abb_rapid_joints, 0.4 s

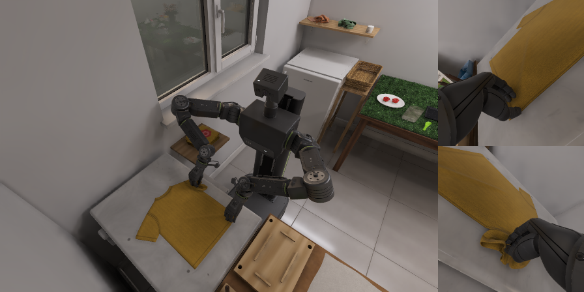R joints 116 46 -129 132 -131 66 -78, 459 -160 863, 0 0 -100, 100 -7 0, 0, tips 14 39 102, 18 50 105, 3 47 103, -10 45 102, -24 46 92. L joints 113 33 -125 122 53 -60 99, 490 87 864, 0 0 -100, -100 7 0, 19, tips 13 -23 105, 18 -55 105, 4 -55 105, -10 -55 102, -24 -57 92. Torso joints 625. Base. Camera 876 364 1843, -52 -45 -72, -63 77 -3
T_ROB_R: MoveAbsJ [115.9,46.5,-129.2,132.2,-131.1,65.6,-78.2], vmax, fine, tool0;
T_ROB_R: g_MoveTo 0.0;
T_ROB_R: Set_thumb [14.1,38.7,101.6];
T_ROB_R: Set_index [17.8,50.0,104.9];
T_ROB_R: Set_middle [3.5,46.6,103.4];
T_ROB_R: Set_ring [-10.4,45.3,102.0];
T_ROB_R: Set_little [-23.6,46.2,91.7];
T_ROB_L: MoveAbsJ [113.4,33.0,-125.3,122.0,53.4,-60.2,99.1], vmax, fine, tool0;
T_ROB_L: g_MoveTo 19.1;
T_ROB_L: Set_thumb [12.6,-23.3,105.0];
T_ROB_L: Set_index [17.6,-55.0,105.4];
T_ROB_L: Set_middle [3.5,-55.0,105.2];
T_ROB_L: Set_ring [-10.3,-54.9,102.1];
T_ROB_L: Set_little [-23.5,-56.9,91.5];
Set_torso [625.0];
Set_base [0.0,0.0,0.0];

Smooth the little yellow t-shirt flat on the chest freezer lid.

T_ROB_R: MoveAbsJ [115.7,46.3,-129.2,132.0,-131.1,65.5,-78.2], vmax, fine, tool0;
T_ROB_R: Set_thumb [16.5,58.9,90.2];
T_ROB_R: Set_index [16.7,34.8,98.9];
T_ROB_R: Set_middle [3.8,42.7,101.6];
T_ROB_R: Set_ring [-10.4,45.2,102.0];
T_ROB_R: Set_little [-23.5,46.7,91.7];
T_ROB_L: MoveAbsJ [113.0,32.8,-125.3,120.9,53.6,-59.5,98.4], vmax, fine, tool0;
T_ROB_L: g_MoveTo 0.0;
T_ROB_L: Set_thumb [15.8,-54.2,91.4];
T_ROB_L: Set_index [16.6,-38.5,99.5];
T_ROB_L: Set_middle [3.5,-46.8,102.3];
T_ROB_L: Set_ring [-10.3,-49.2,102.1];
T_ROB_L: Set_little [-23.5,-51.4,91.5];
